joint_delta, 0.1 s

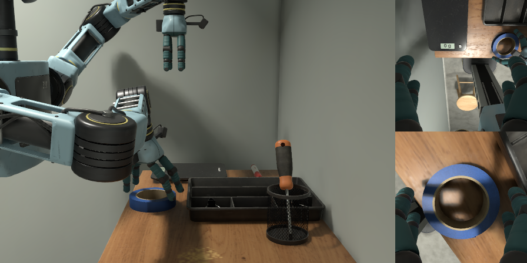R joints 78 21 -83 117 -109 85 -55, 366 49 942, 14 23 -96, 86 -50 1, 112, tips 19 -66 131, 19 66 131, -19 66 131, -19 -66 131. L joints 154 45 -123 93 -48 105 -50, 414 244 1229, 0 0 -100, 0 -100 0, 112, tips 19 66 131, 19 -66 131, -19 -66 131, -19 66 131. Torso joints 685. Camera 476 -940 1250, 0 99 -17, 100 0 -1

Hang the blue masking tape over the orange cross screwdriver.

R485502482497478484498500t500500500i500500500m500500500r500500500
